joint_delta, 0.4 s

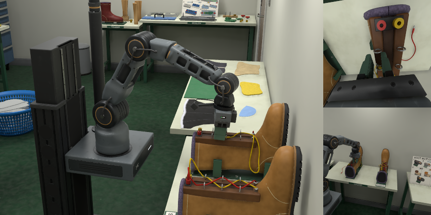R joints 10 21 92 -2 71 -19, 506 -88 164, -8 -2 -100, -16 99 -1, 22. Torso joints 369. Base. Camera 668 -1458 799, -25 90 -36, 96 26 0

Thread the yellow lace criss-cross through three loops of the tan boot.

R500501499500499500478 B500500500
